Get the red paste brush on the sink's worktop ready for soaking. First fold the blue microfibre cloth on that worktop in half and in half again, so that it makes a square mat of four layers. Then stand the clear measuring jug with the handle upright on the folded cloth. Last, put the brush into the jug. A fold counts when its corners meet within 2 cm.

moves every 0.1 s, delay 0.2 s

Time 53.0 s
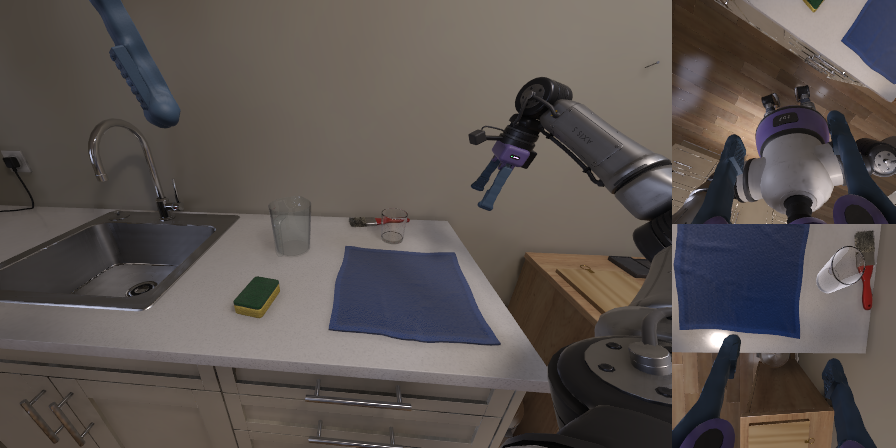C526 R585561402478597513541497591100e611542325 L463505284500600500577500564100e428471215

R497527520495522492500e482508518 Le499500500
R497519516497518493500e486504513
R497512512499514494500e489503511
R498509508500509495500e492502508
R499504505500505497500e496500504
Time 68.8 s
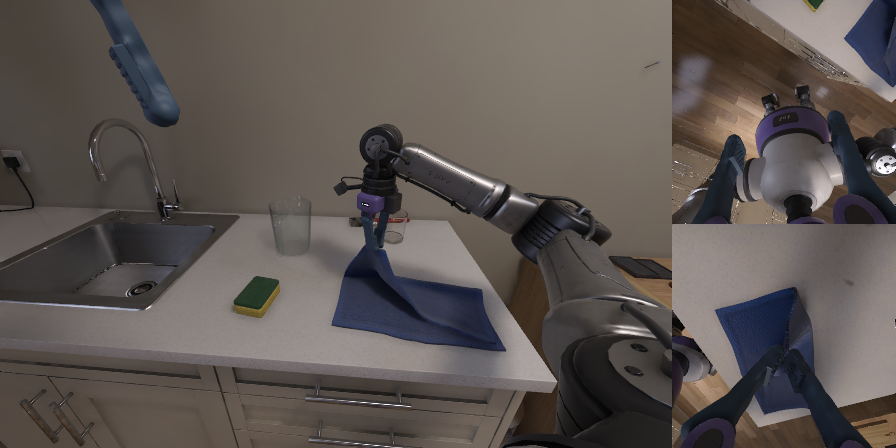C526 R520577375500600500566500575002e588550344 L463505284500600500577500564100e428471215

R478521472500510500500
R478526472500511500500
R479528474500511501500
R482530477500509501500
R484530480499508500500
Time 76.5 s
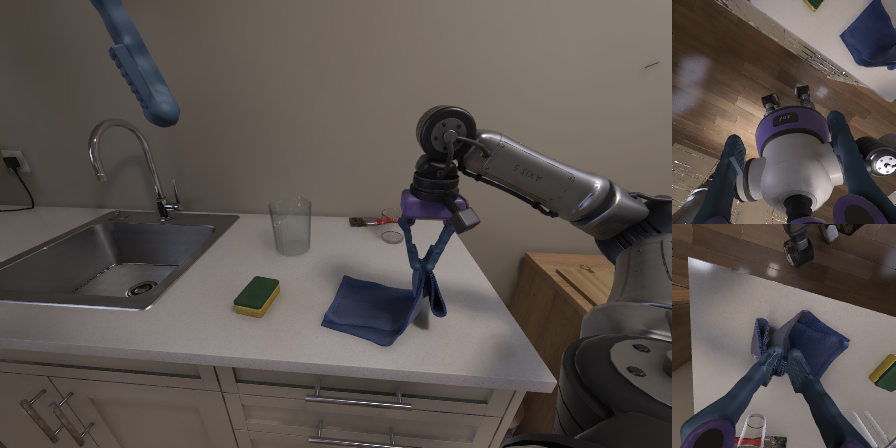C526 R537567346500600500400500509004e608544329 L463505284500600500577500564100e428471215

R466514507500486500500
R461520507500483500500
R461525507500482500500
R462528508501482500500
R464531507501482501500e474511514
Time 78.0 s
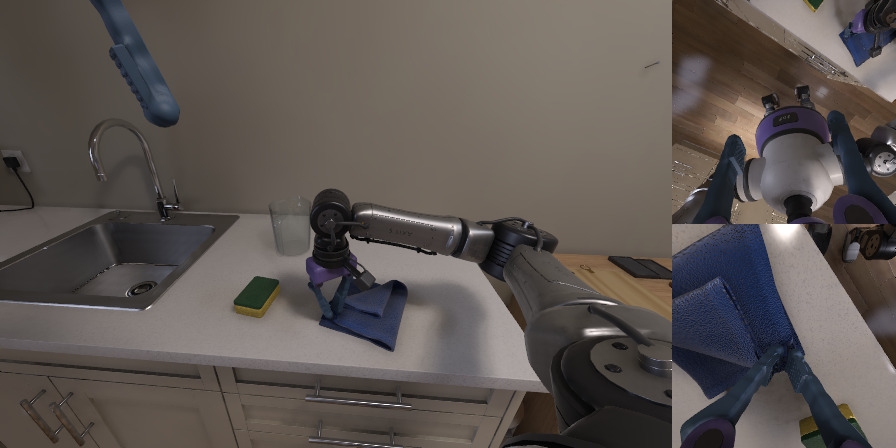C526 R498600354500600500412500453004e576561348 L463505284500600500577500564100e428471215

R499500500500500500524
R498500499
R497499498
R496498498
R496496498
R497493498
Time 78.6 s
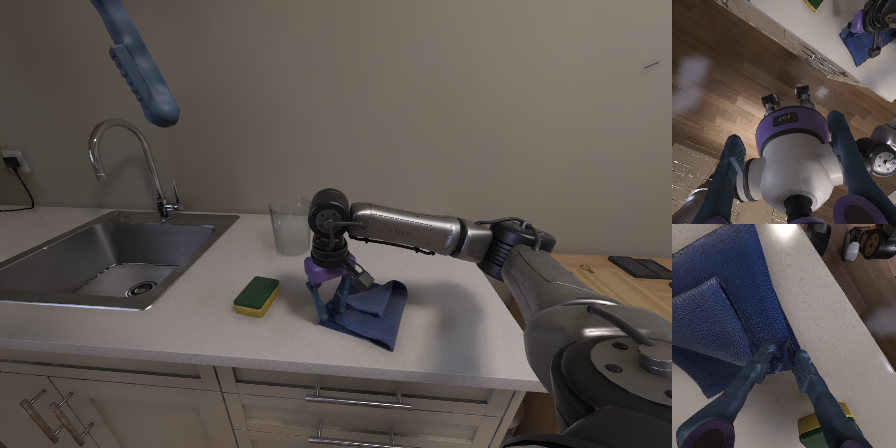C526 R497600353500600500412500453028e575561348 L463505284500600500577500564100e428471215

R502484499500502500500
R509475500500507500500
R525472500499518501500
R541475499499529502503
R552484500499535502500
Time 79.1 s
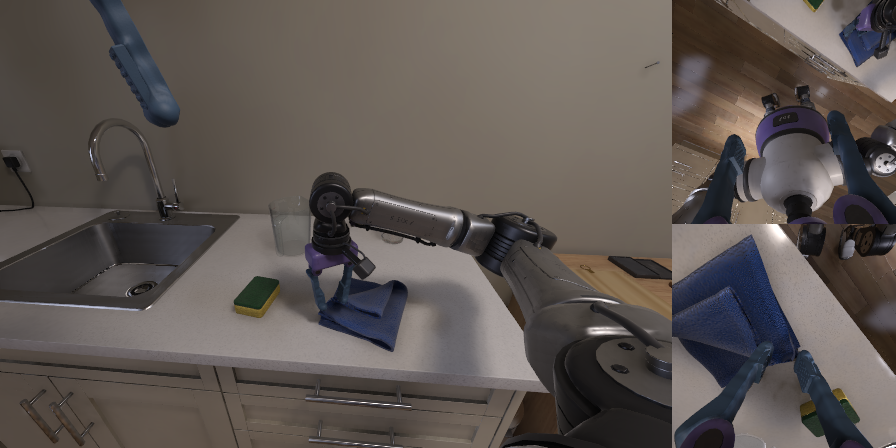C526 R502590353499600500406499465028e579557348 L463505284500600500577500564100e429471215

R553492500499536502500
R544496500500531502500
R533497500500525501500
R518498500500514501500
R505499500500504500500
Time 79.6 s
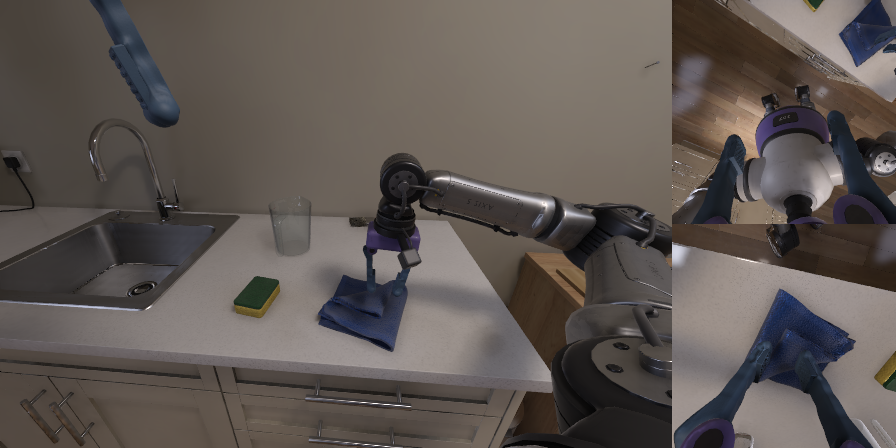C526 R526584353495600501403495525031e604547332 L463505284500600500577500564100e428471215

hold
hold
R494510501500503500500
R488521501500506500500
R486527501500507500500
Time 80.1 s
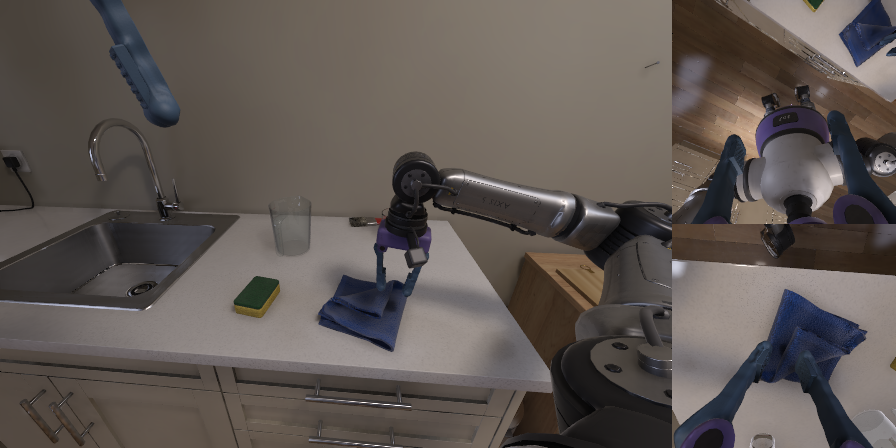C526 R527586353495600502405495531031e605547332 L463505284500600500577500564100e428471215

R487528500500507500500
R493525500500505500500
R497520500500502500492
R498511501
R497504501500500500490
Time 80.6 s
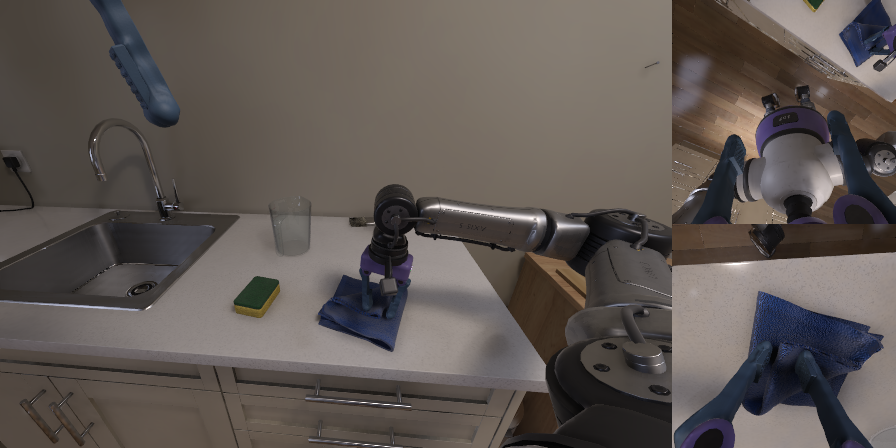C526 R521600353496600502409495540031e602551334 L463505284500600500577500564100e428471215

R497501501
R497500501500499500490
R497500501500499500490
R497501501500500500494
R497500502500500500494
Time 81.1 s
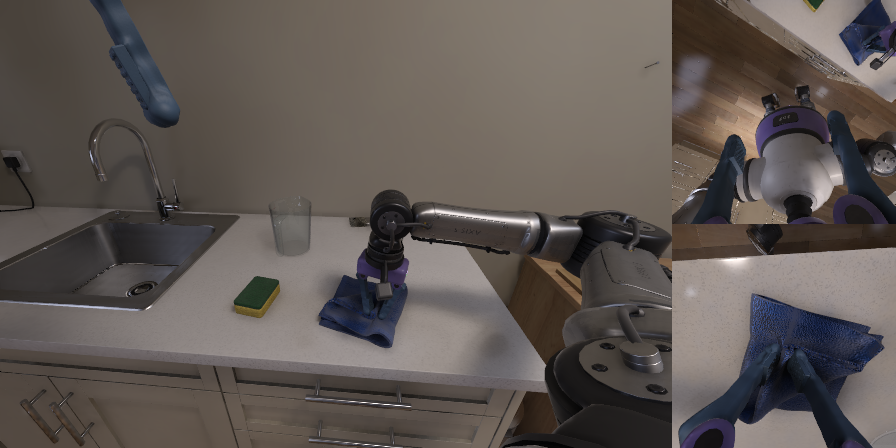C526 R520600354495600502408495540011e600552335 L463505284500600500577500564100e428471215

R497500502
hold
hold
R499501500500500500490
hold
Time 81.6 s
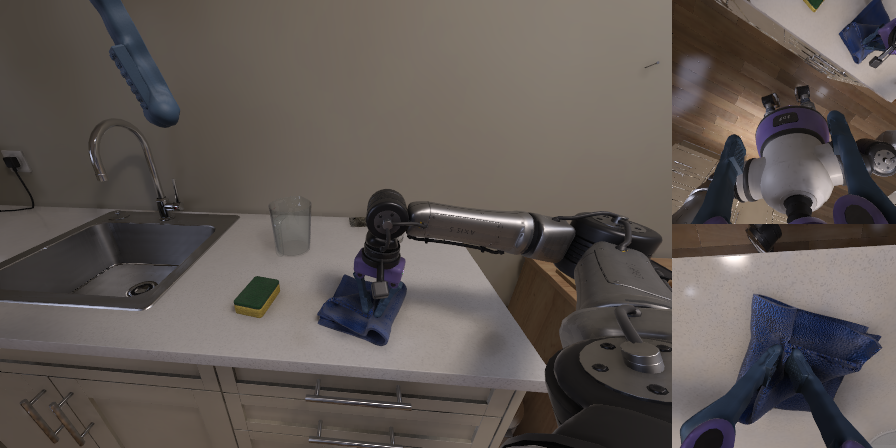C526 R519600354495600502408495540005e599553336 L463505284500600500577500564100e428471215

hold
R500498501
R500494501500502500500
R500492502500507500500
R499491503500512500500
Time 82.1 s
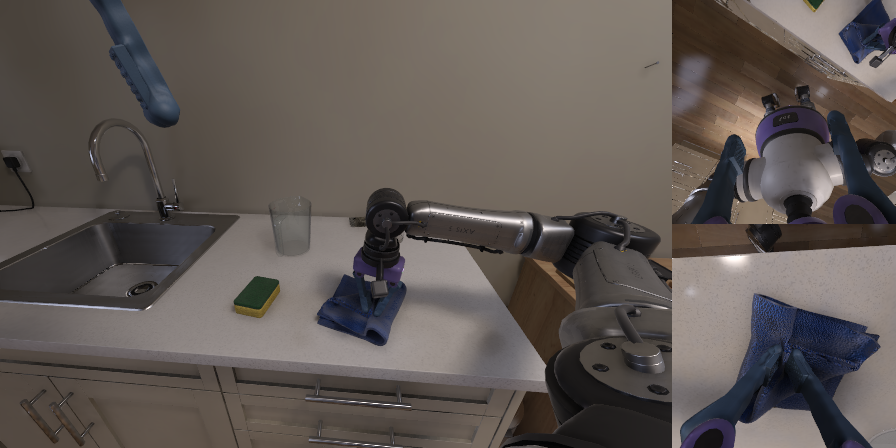C526 R518599354496600502409495541004e599553337 L463505284500600500577500564100e428471215

R499489504499515499500
R499487505499517499500
R498486507499518499500
R497485508499519499500
R497486508500519499500e492497506
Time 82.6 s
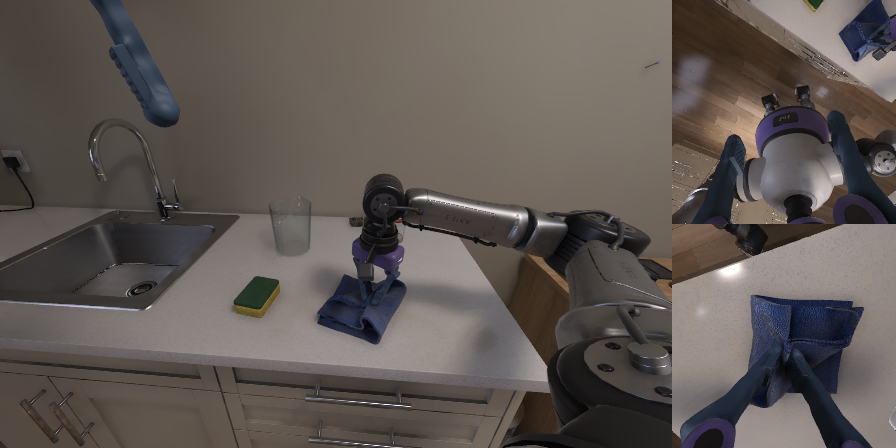C526 R518593357497600502424497565004e596553339 L463505284500600500577500564100e428471215

R497488507500518499500
R498490507499518499500
R498493507499517499500
R498495506499513499500
R498496505500509500500
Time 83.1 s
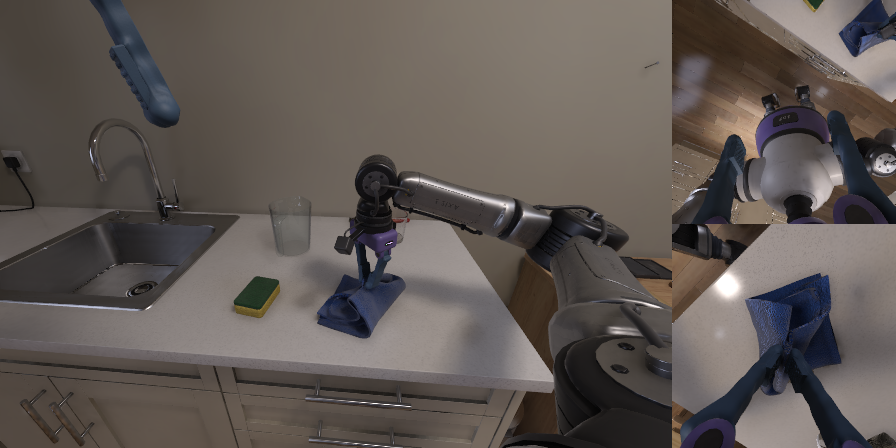C526 R516586361500600500451500587004e591553342 L463505284500600500577500564100e428471215

hold
R500500501500501500500
hold
hold
hold
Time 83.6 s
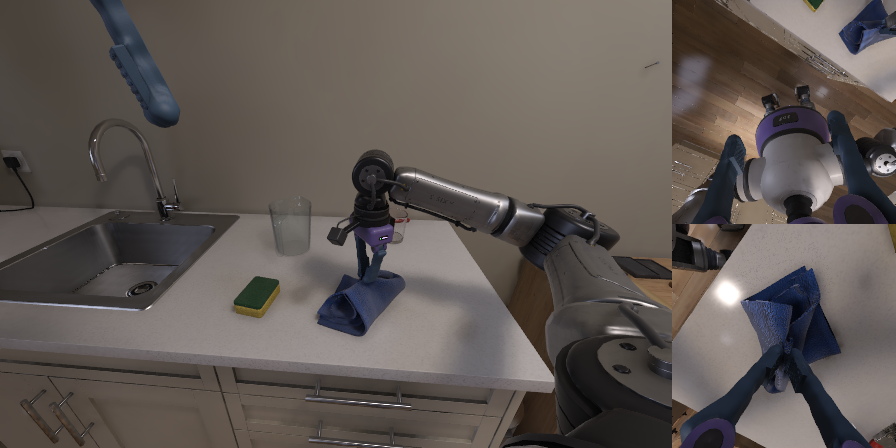C526 R516585363500600500458500591004e590553342 L463505284500600500577500564100e428471215

R501501497500497500500
R502502495500493500500
R503503493501489501500
R503505492501484501500
R504508491501482501500
R504510491501481501500
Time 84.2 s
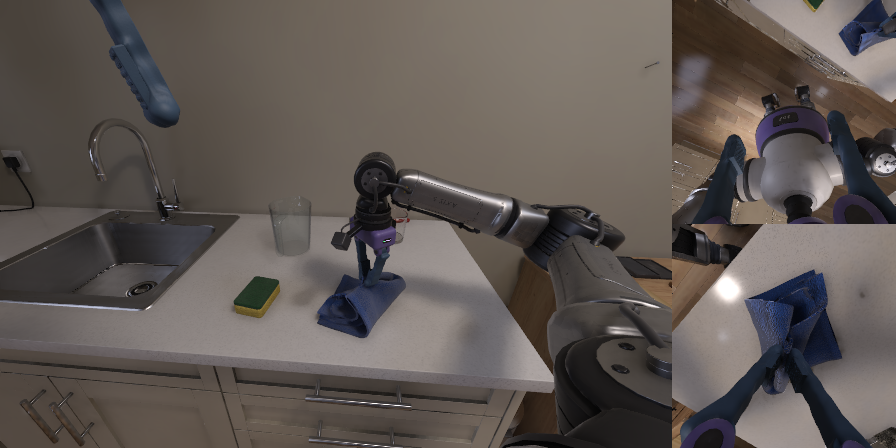C526 R517587360499600501446499584004e593552341 L463505284500600500577500564100e428471215

R503512492501481501500
R502514492500481501500
R502514494500481501500
R502513495501482501500
R501512496501485501500
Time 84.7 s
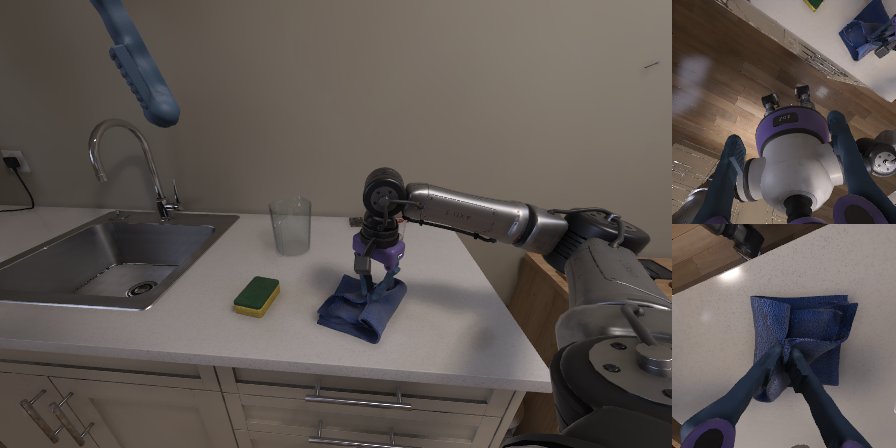C526 R519593355497600502420497559004e598552337 L463505284500600500577500564100e428471215

R501511498501488501500
R501509499500493500500
R501507499500497500512
R502505498
R504503498500500500522
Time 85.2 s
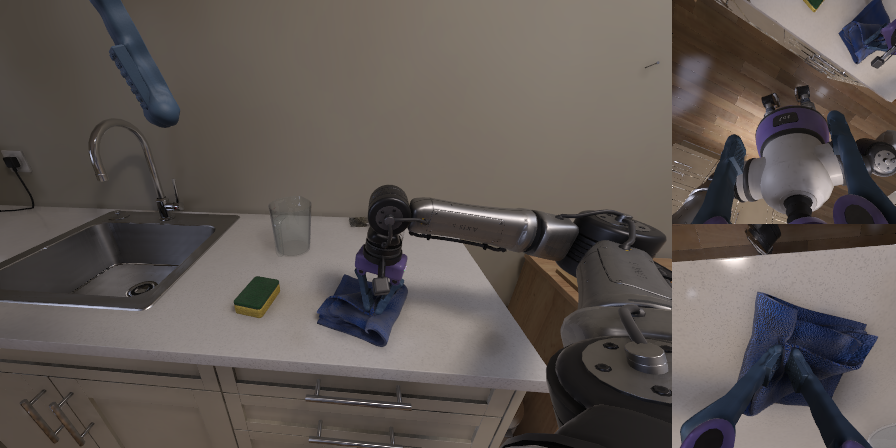C526 R519599354496600502409495541004e600552336 L463505284500600500577500564100e428471215

R505501498
R505501498500500500508
R505501498
R504499498
R503490499
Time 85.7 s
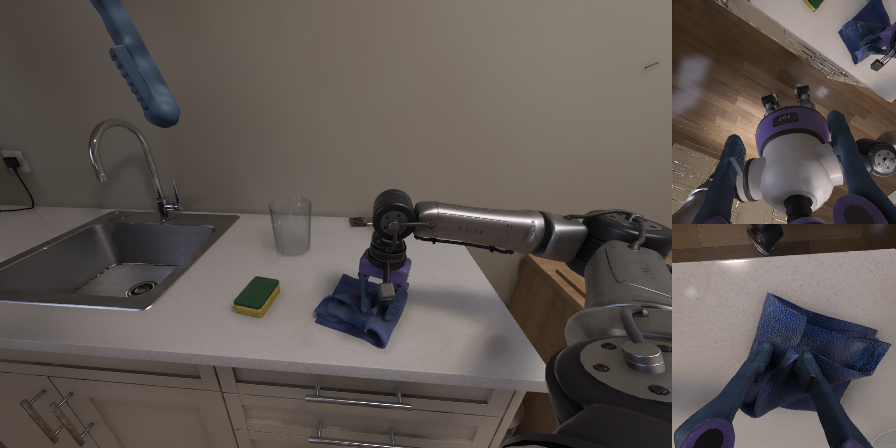C526 R522600353495600503409495540034e602550334 L463505284500600500577500564100e428471215

R500480500500500500497
R494475500500500500496
R486474500
R477480500
R471487500500500500497
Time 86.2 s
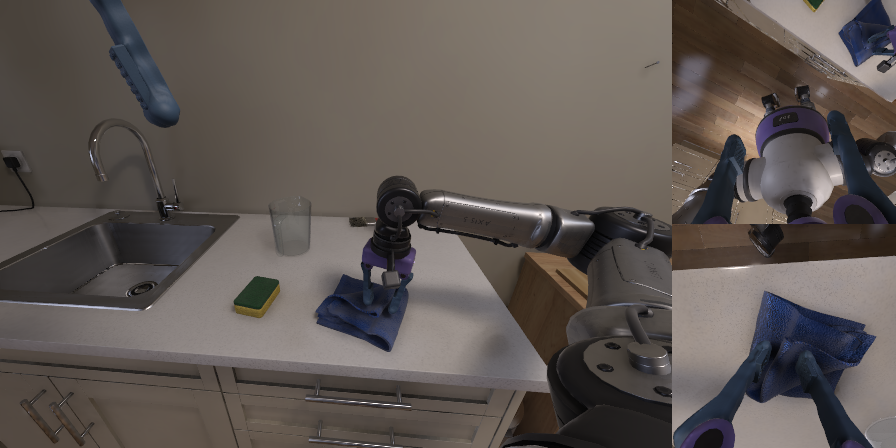C526 R521591352495600503409495540030e599551336 L463505284500600500577500564100e428471215

R471492500
R475494500e472503515
R486496500
hold
R500500500
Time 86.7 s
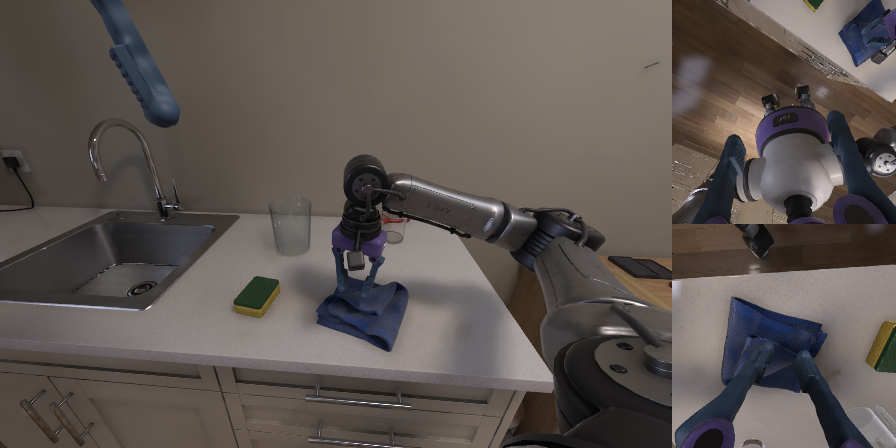C526 R507585352495600502409495540027e585554345 L463505284500600500577500564100e428471215

hold
R501502500500500500503
R509505501500502500503
R519509501500504501504
R526513502500506501500
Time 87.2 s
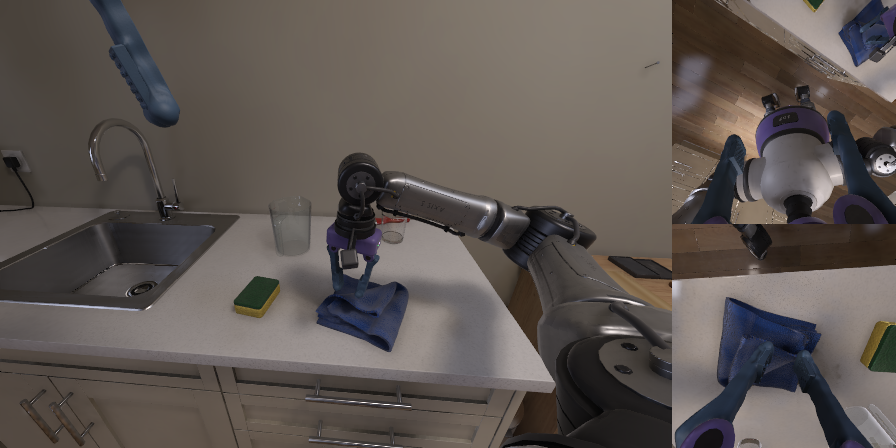C526 R507585352495600502409495541027e587554344 L463505284500600500577500564100e428471215

R528516502501506501500
R523518501501505501500
R515519501500504501500
R506519501
R502517500500500500491
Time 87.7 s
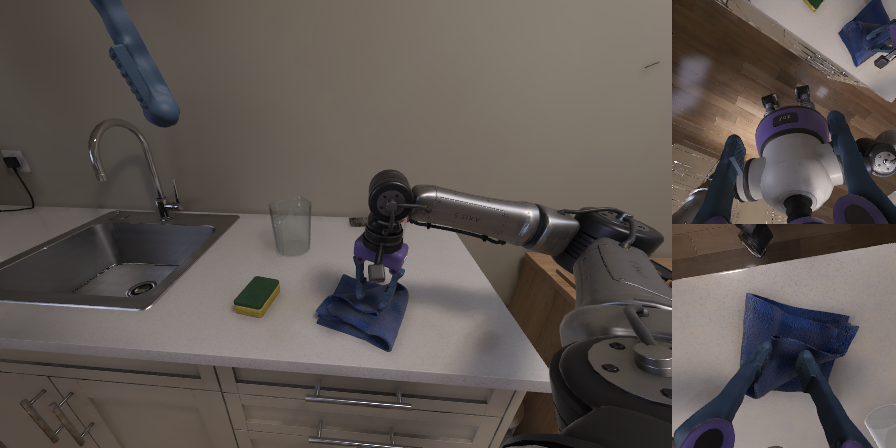C526 R520594353494600504413492550031e602550335 L463505284500600500577500564100e428471215

R502510499
R502503499500500500490
R502501498500500500490
R503501498500500500490
R503501498500500500494
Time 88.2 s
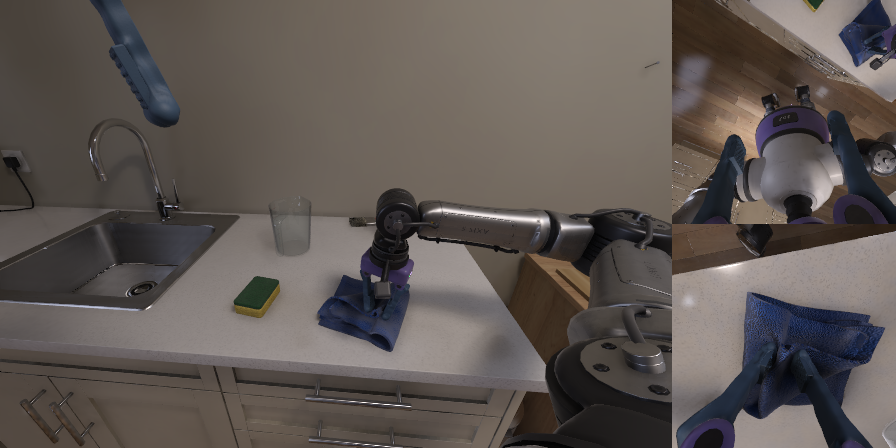C526 R521599353493600504414492550016e603550333 L463505284500600500577500564100e428471215

R503500498500500500495
R503500498
R503500498
hold
R501501500500500500490
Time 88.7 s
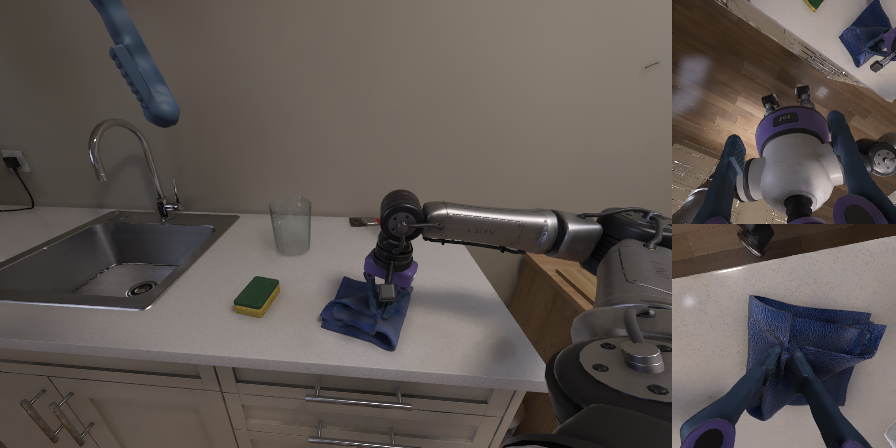C526 R523599352493600504414492550005e605549332 L463505284500600500577500564100e428471215

hold
R500500500
R500500500500500500511
R499500501
R498500501500500500521
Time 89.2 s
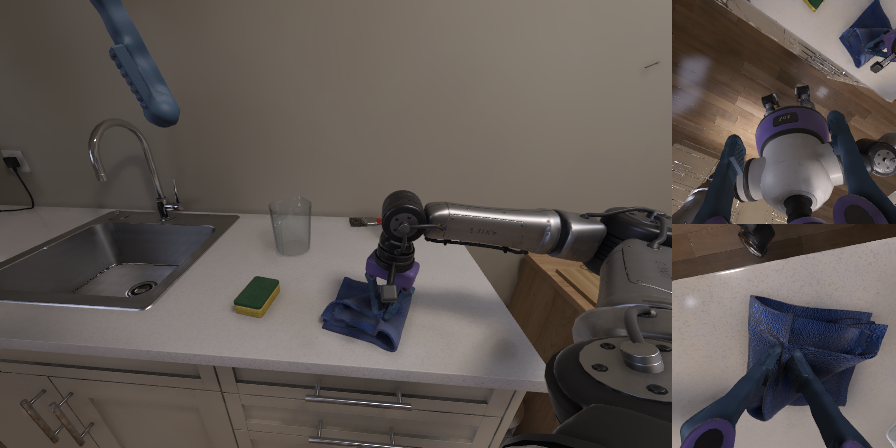C526 R523600352493600504414492550004e605549332 L463505284500600500577500564100e428471215

R498499501
R498498501500500500504
R498496501
R499493501
R499492501500500501500
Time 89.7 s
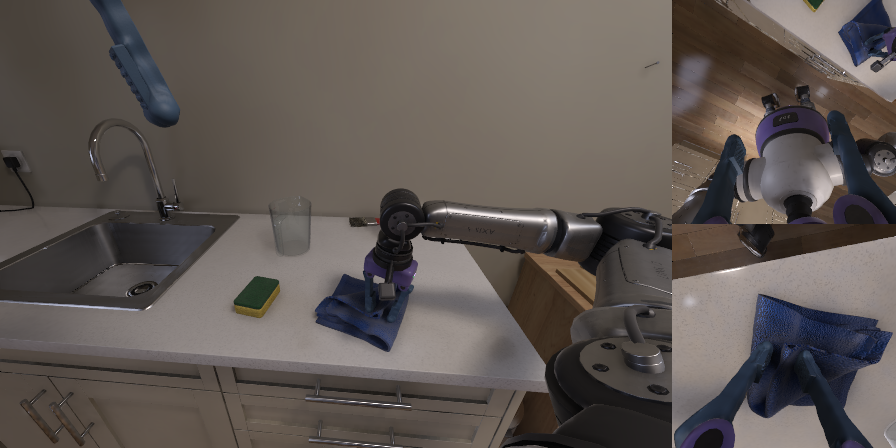C526 R522598352493600504414492550029e604549332 L463505284500600500577500564100e428471215

R499492501501500503500
R499491501504500507500
R499489501507500511500
R500489502508500514500
R500490502508500515500
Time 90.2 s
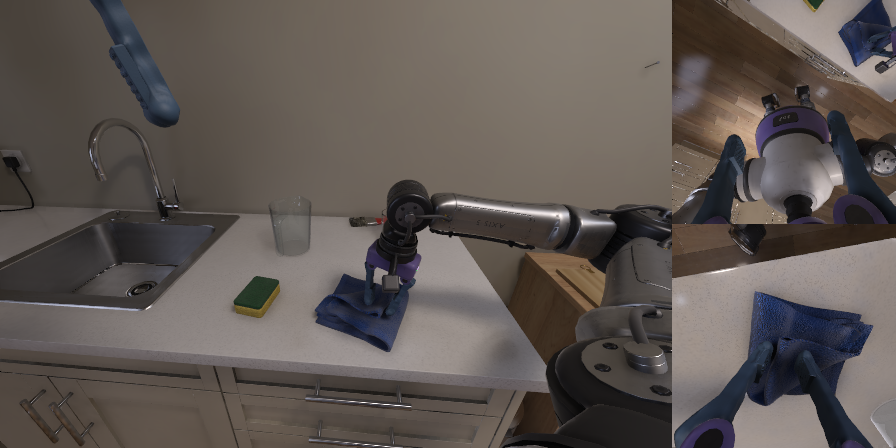C526 R522593353483598510415481549029e609546328 L463505284500600500577500564100e428471215

R501492503507500513500
R501494503506500510500
R501496502
R501499501501500502500
R500500500
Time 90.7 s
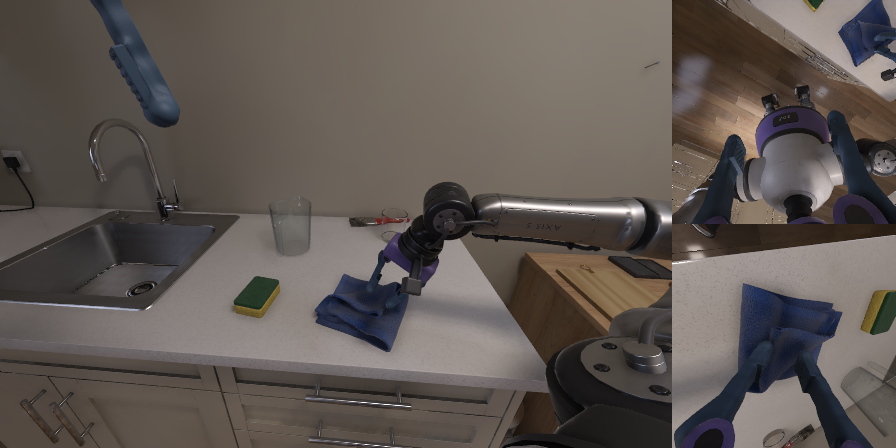C526 R522589354464591521421458546029e617538316 L463505284500600500577500564100e428471215

hold
hold
hold
R500510499500499500500
R500519498500498500500
R500521498500498499500
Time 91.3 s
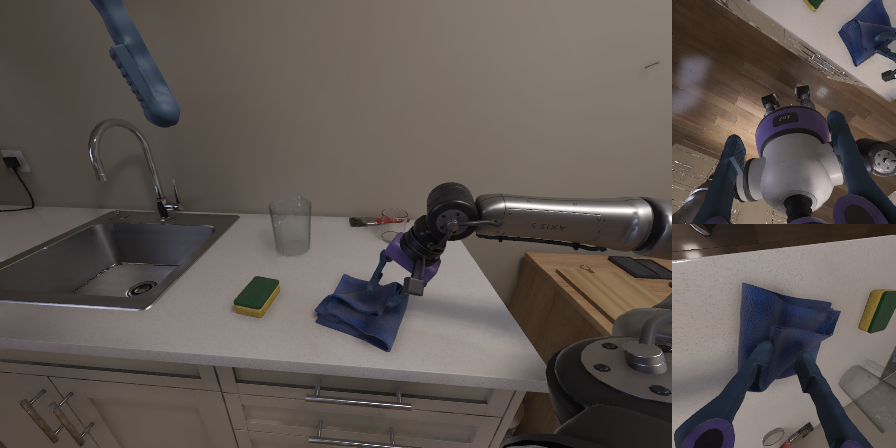C526 R522591354463590521422457545029e618537315 L463505284500600500577500564100e428471215

R498518500500498500490
R499510500500499500500
R501503500500500500482
hold
R501500500500500500494
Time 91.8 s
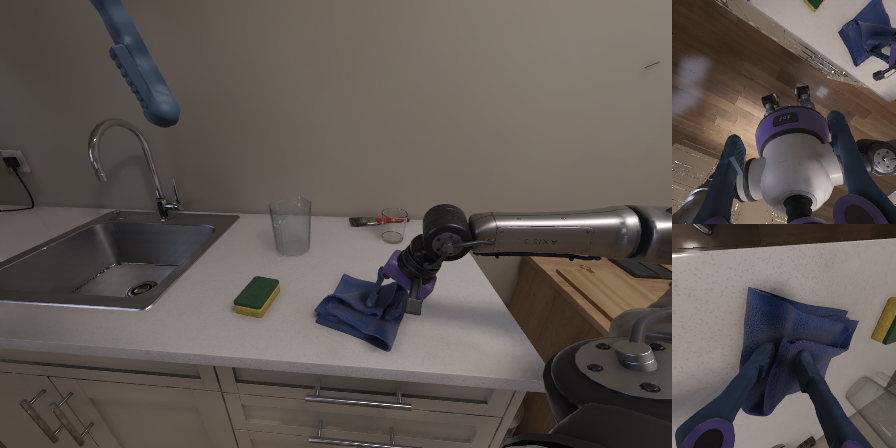C526 R522598354463591520420458543011e617537316 L463505284500600500577500564100e428471215

R501500499
R501500499
R502500499
hold
R501500500500500500490
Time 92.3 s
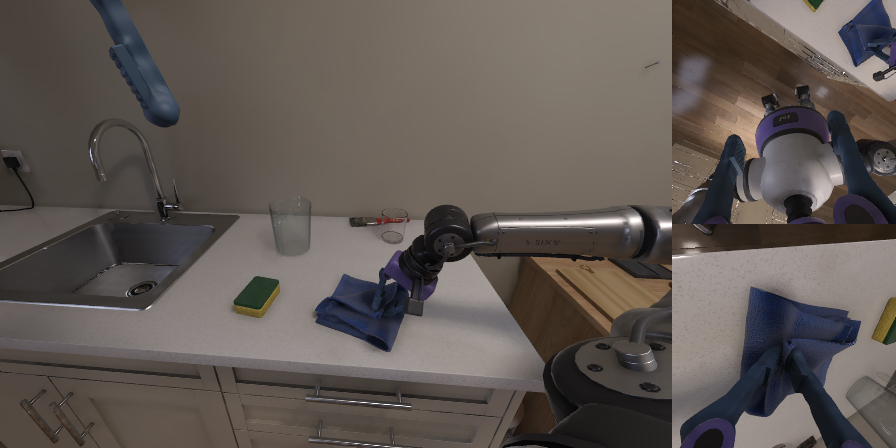C526 R523598353463591520420458543005e618537315 L463505284500600500577500564100e428471215

hold
hold
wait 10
R499495501
R499489503500501499500
R498486505499505498500
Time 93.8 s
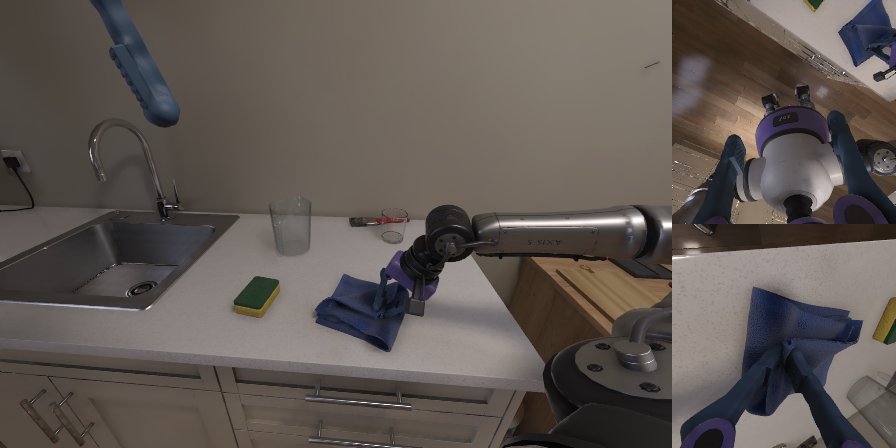C526 R523598353463591520420458543004e618537315 L463505284500600500577500564100e428471215

R497484508498509497500
R496484510497514496500
R495485512495519494500
R494486514494521493500
R494488515494523493500
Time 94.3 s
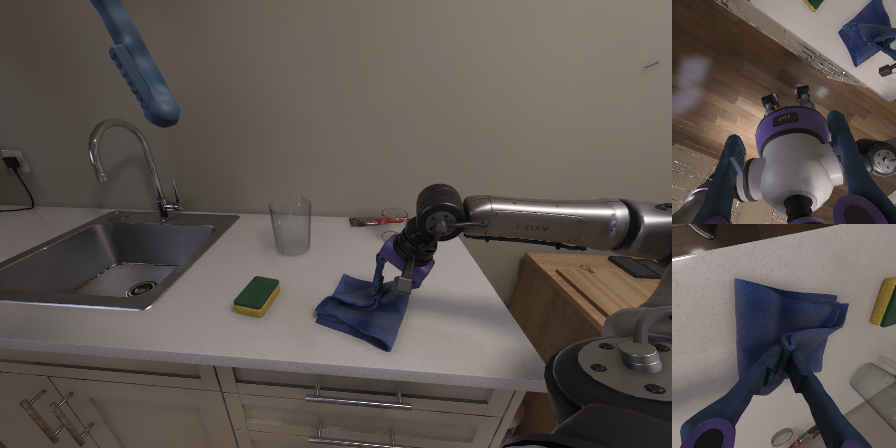C526 R521590357472593522427464558004e612542324 L463505284500600500577500564100e428471215

R494490516493523494500
R493492516492523495500e470515526
R492494517492523495500e468510524
R492497518492523496500
R492502517492523497500
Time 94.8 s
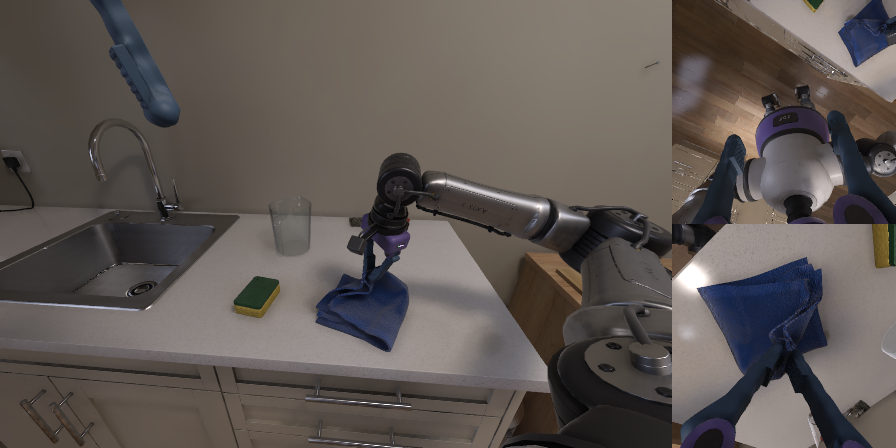C526 R518584366491598516456482588004e595552339 L463505284500600500577500564100e428471215

R492505517491523498500
R492508516491523498500
R492510515491523499500
R493512514491522500500
R493514513491522501500
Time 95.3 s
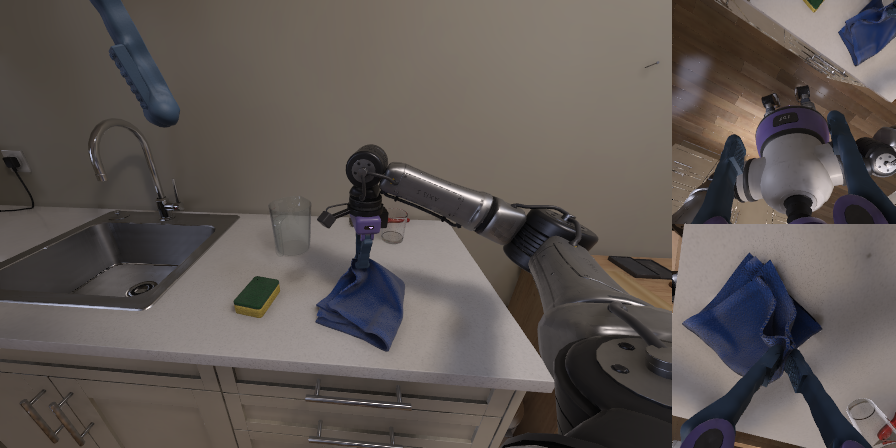C526 R513586375500600500498500600004e582556346 L463505284500600500577500564100e428471215

R494516511493520502500
R494516510494517502500
R495515508496513502500
R496515506498508502500
R498513504499504501500
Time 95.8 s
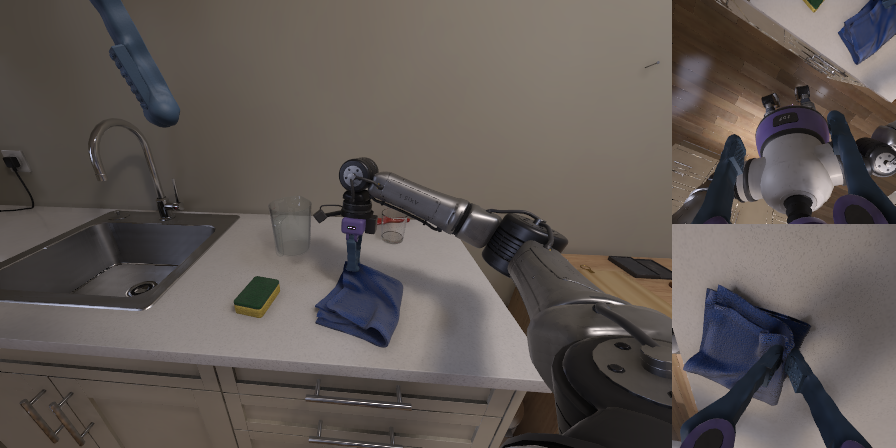C526 R510594382495599485534516593004e577560348 L463505284500600500577500564100e428471215

R499511503
hold
R500502501
R500500500
hold
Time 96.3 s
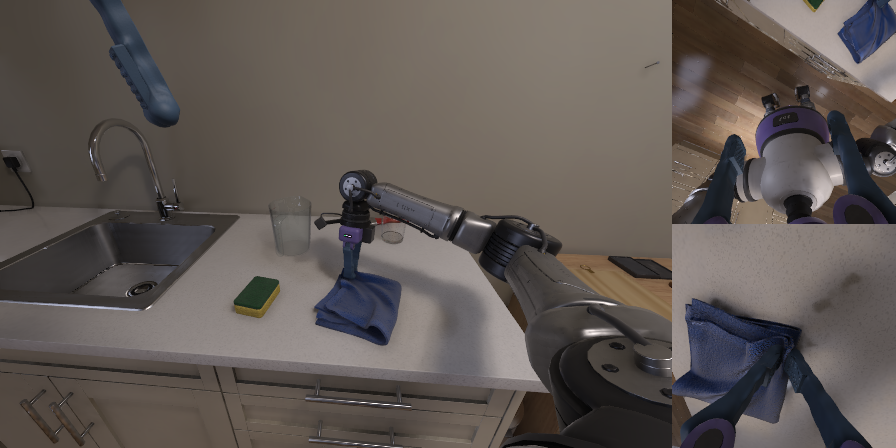C526 R509600384493598484539517591004e577561348 L463505284500600500577500564100e428471215

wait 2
R500500501500500500522
R501500503
R501499504
R501498504
R502496504
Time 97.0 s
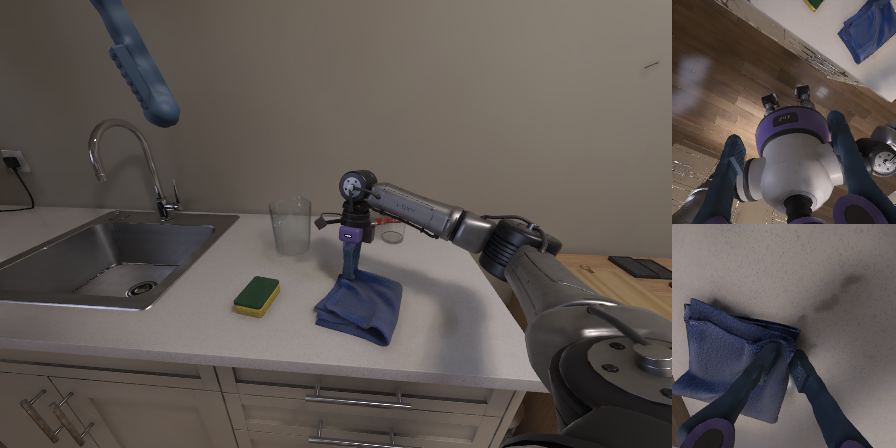C526 R509600384493598484539517591026e577561348 L463505284500600500577500564100e428471215

R502494503
R500489500
R497484497500502500500
R494480493502513499500
R491478489504525497497
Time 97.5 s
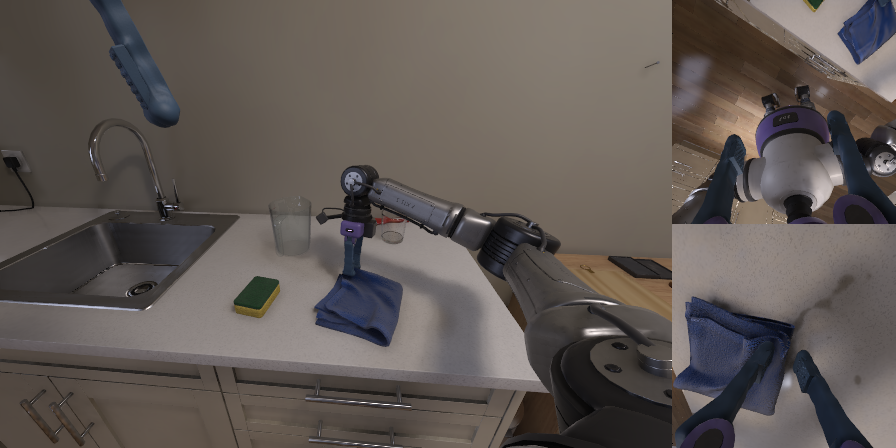C526 R509596385493598484539517590026e576559348 L463505284500600500577500564100e428471215

R485484481505535495500
R479492474505543495500
R477499471504546494500e490496504
R478502470503546493500e486490506
R480503472502546492500e482486507
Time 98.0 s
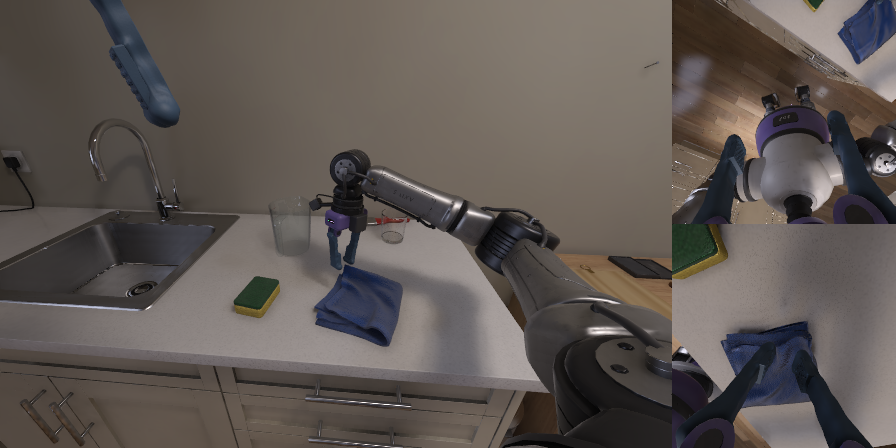C526 R501588376495600497585506552023e574558349 L463505284500600500577500564100e428471215

R482503476500545492500e481483507
R486502481499536494497e481483506
R490501486499526496497e486487504
R495501492499514498497e492492502
Re499499500
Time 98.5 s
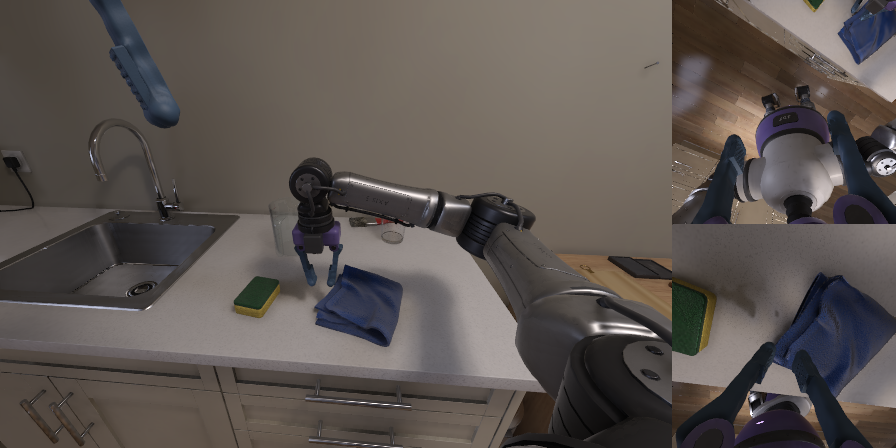C526 R492589362507600498597492478023e565549353 L463504284500600500577500564100e428471215

R500500500
R500500500500500500500
hold
hold
hold
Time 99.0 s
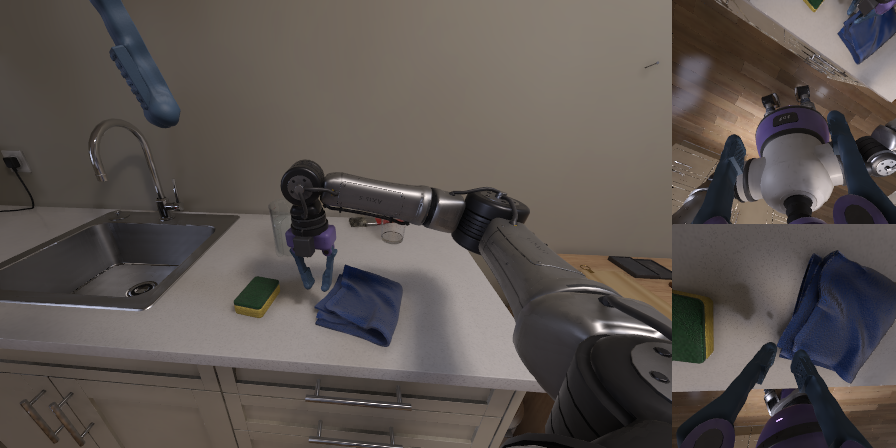C526 R491589361508600497595491471020e564549353 L463505284500600500577500564100e428471215

R503510501499500495509e496497501
R505519501497500490513e488494503
R504521501496500487500e483494503
R504519500496500486500e480495503
R503518500497500491500e486494502 Le499497499
R501516500499500497491e494495500
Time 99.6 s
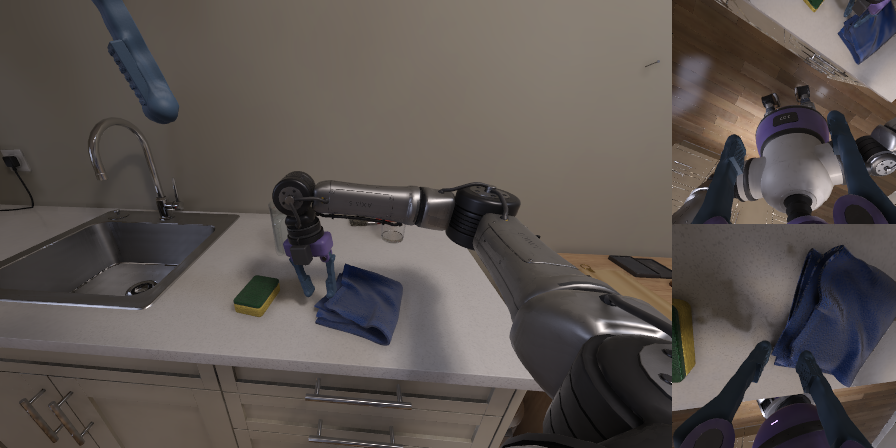C526 R492597361524597493592475471033e557547354 L463505284500600500577500564100e428471215

R502508500e500497500
R503501499500500500481
R503498498
R503498499500500500474
R504497499
